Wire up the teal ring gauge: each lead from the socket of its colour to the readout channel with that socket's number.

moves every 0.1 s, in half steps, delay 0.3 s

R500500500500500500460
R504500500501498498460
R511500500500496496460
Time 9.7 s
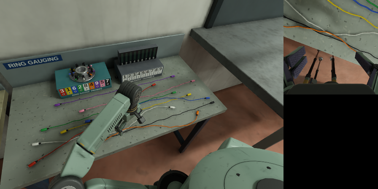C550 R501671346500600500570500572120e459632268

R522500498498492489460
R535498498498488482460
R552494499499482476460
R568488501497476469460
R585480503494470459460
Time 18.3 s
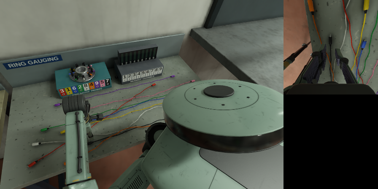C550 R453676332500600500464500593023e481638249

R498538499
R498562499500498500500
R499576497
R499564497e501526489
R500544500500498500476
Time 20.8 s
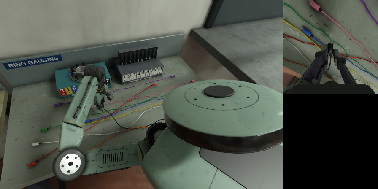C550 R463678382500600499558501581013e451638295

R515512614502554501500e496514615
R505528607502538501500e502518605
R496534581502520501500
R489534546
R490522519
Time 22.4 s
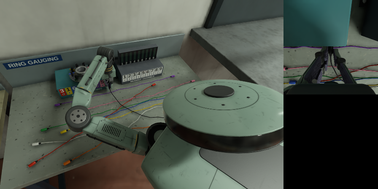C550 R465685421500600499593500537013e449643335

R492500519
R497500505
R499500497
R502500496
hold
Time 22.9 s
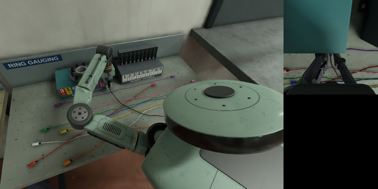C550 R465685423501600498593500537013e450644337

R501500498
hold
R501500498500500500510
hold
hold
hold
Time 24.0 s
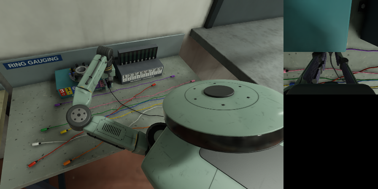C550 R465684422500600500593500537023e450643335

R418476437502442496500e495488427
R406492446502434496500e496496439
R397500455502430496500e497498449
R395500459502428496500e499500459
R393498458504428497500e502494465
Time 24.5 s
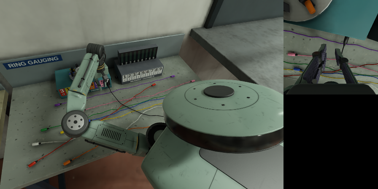C550 R452675410501600502575498566023e449638320

R397498460504430500500
R393498459504428500500
R396498461504430500500
R393498459504428502500e502494492
R395498459504434502500e503492499
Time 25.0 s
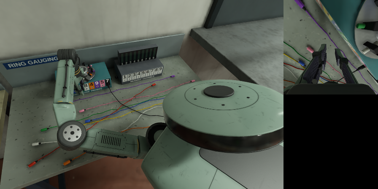C550 R421674397501600507511493599023e449638311

R414498466503454504500
R440500477501476503500
R467500490
hold
hold
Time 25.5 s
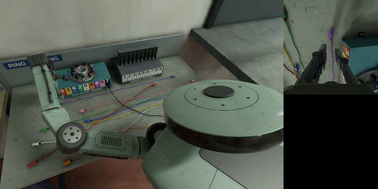C550 R398674388497600509464490593023e449638311

hold
R500520504
R499544506
R498568508e491526491
R497580510
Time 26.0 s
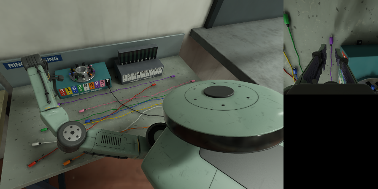C550 R395674387496600509463490592023e449639312

R498570508
R499548506502500501477
R499522502
R500506500
hold
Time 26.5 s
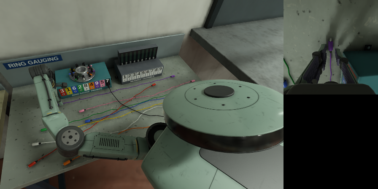C550 R395692390496600509463490592023e446647310

hold
hold
R501496498
R505480491
R512458486498504499500
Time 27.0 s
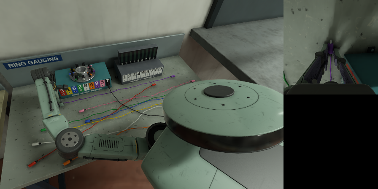C550 R395693390496599510463489592013e446647309

R534440486498526499500e509468487
R559438495496550498500e512466486
R580454511496568500500e506480492
R590476527494574499500e503492504
R592490535494578499500e500498513
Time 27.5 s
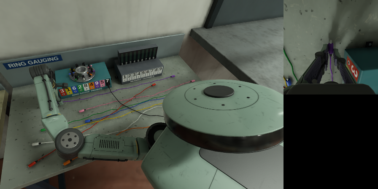C550 R402682387498600509481491598013e448641306

R596496537494580499500e499498520
R596496537496578500500
R594496536495576502500
R594496536496578503500
R592498539496576503500e499500536
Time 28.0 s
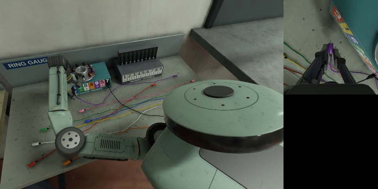C550 R424679395501600504543495590013e448640309

R585510549496564503500e500500547
R570524555497550501500e499508554
R539532550500528500500
R506530535
R495520518
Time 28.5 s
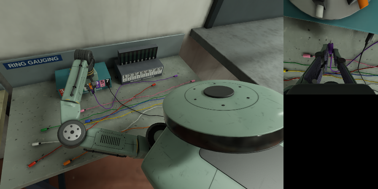C550 R448679406500600500589500545013e448641320

hold
hold
hold
hold
hold
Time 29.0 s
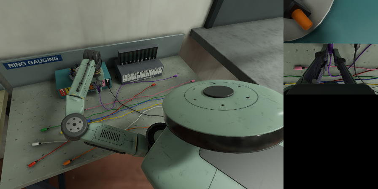C550 R451685413500600500593500538013e447644324

hold
hold
R499500506
R497500510
R495500513
R494500515502502501500
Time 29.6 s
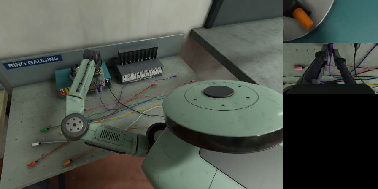C550 R450685413500600500592500538013e448644325

R493500517
R492500519
R492500520
R493500517
R498502508
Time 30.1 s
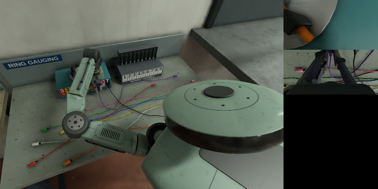C550 R449684416500600500593500537013e448644328

R500502500
R501500498
hold
R502500501500500500500
hold
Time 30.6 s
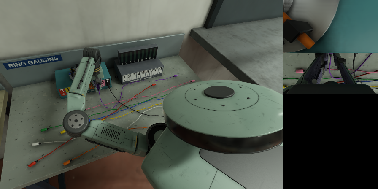C550 R449685416499600501593500537013e448644328

R500500500500500500510
hold
hold
hold
R501496498
R504478493
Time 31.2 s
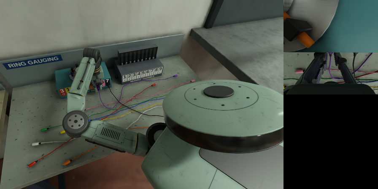C550 R449685417499600501593500538023e448644328

R503460486500494500500e506474489
R493456467500468500500e507466470
R481466450500440500500e505472453
R476486442498424499500e504480446
R472502445498420499500e505484444
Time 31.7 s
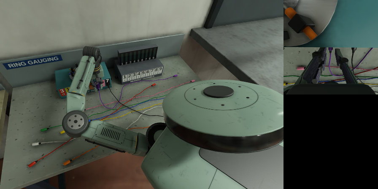C550 R449678413499600501589501546023e449640325

R470510446500418500500e506486442
R469512443500416500500e507488438
R469514443501414498500e509488444
R471516444501414498500e510490447
R472516447500418500500e513488450
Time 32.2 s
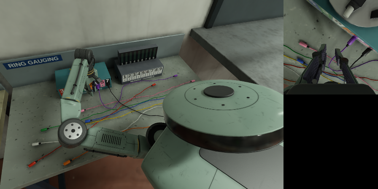C550 R442677399499600500541500591023e450635309

R473518448498422499500e513488453
R474518455500440500500e512494461
R480514465500464500500e508500468
R489508478500482500500e505500482
hold
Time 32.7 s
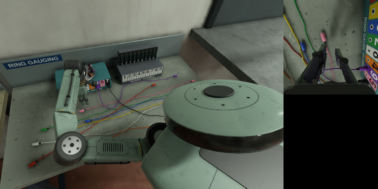C550 R434682385500600500467500595023e453633296

hold
hold
R499522502
R499544502
R500550500
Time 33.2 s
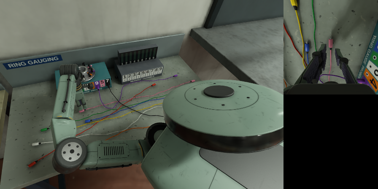C550 R432684381500600500456500590023e454633293

R500542500501500498477
R500524500
R500508500500500500500
hold
hold
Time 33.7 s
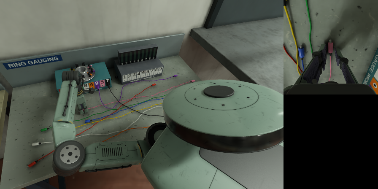C550 R432693381500600500456500590019e452638293

hold
R500496500
R500480500e505484503
R504460502500506500500e508476506
R514446512500528500500e503480515
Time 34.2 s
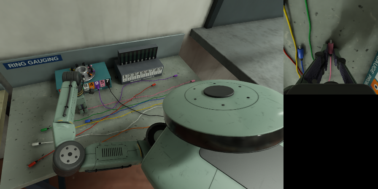C550 R432693381500600500456500590013e452638293

R525442526500554500500e498488526
R537456537498570499500e492498537
R545472544498578499500e488506544
R547486547500580500500e487510545
R548492550500580500500e489510546
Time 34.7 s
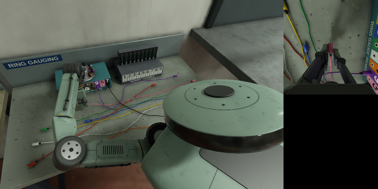C550 R439680387500600500497500600013e452634298

R549496548500580500500e489514546
R551496549501582498500e489518551
R548496550501578498500e491518552
R545500553500576500500e493516560
R537512558500566500500e495518565
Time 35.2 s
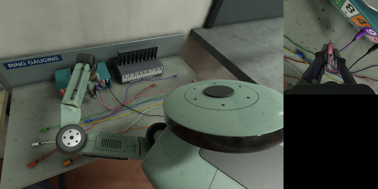C550 R450678399500600500560500580013e449637311

R530524563501552498500e497520562
R513532552502530501500
R499530536502510501500
R496518516
R497506505
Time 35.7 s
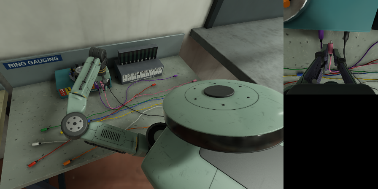C550 R459682414500600499592500538013e448642327

hold
hold
R498500504
R496500507
R494500511
R493500512
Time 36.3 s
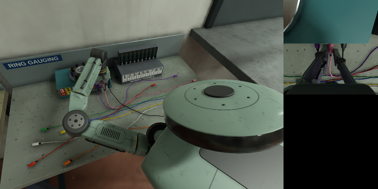C550 R458685416500600500593500538013e448644329

R493500517
R492500519
R492500520
R492500519
R497500505
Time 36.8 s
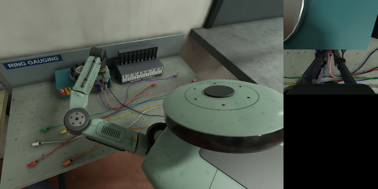C550 R457685419501600499593500537013e449644332

R499500497
R500500496
hold
hold
R501500498500500500510
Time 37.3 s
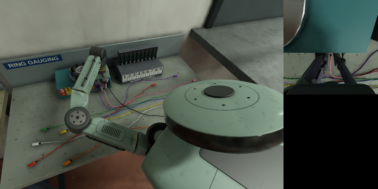C550 R457685420500600500593500538013e448644332

hold
hold
hold
R502486496
R506464489e506476497
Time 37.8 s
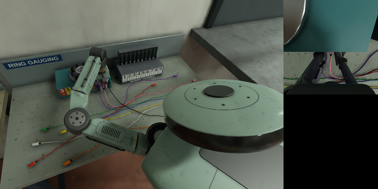C550 R457685419500600500593500538023e448644331

R529452488500508500500e509470496
R570456492500526500500e510476507
R602474504500542500500e509486525
R614492519500554500500e512496547
R619504531498560499500e516502565
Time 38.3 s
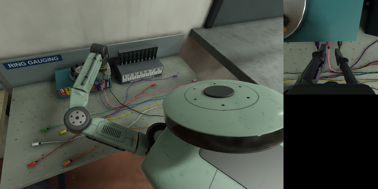C550 R464676417500600500596500529023e450639331

R618508537498562499500e521506576
R616508538500560500500e526506579
R617508539500562500500e532506582
R617508539501562498500e538506583
R616506538501560498500e545506582
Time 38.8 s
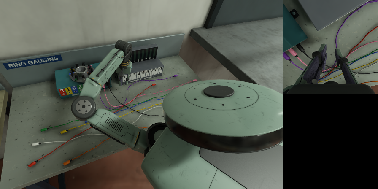C550 R495676425500600500597500477023e455639348

R616508538500560500500e553508584
R616510538500558500500e558508583
R600508532501544498500e556506570
R580506524501528498500e546504551
R548506516e528502528
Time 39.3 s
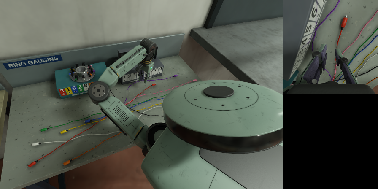C550 R527679435499600499569500428023e468641371

R520504508501502498500
R504500502
hold
R498500499500500500500
R500516500
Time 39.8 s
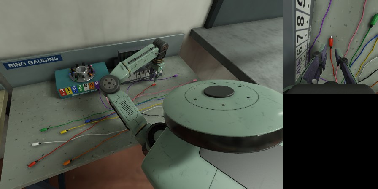C550 R539680439500600500559500420023e475641379

R500544500500502500500
R498562499500504500500
R498564499e486528497
R500546500502502501477
hold
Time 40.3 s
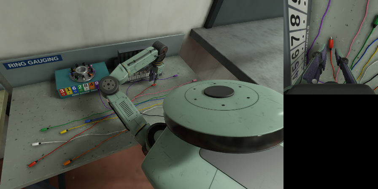C550 R539688439500600500558500419023e474646379

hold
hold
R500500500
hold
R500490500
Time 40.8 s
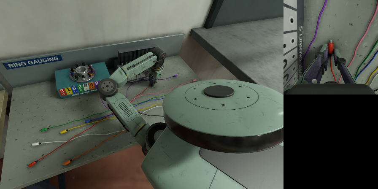C550 R539693439500600500557501418013e473648379

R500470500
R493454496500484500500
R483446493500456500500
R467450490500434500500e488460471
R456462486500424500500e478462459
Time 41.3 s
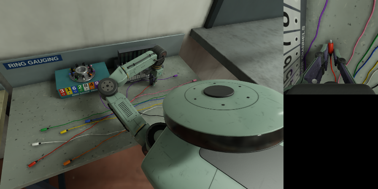C550 R538688439500600500561501421013e473645378

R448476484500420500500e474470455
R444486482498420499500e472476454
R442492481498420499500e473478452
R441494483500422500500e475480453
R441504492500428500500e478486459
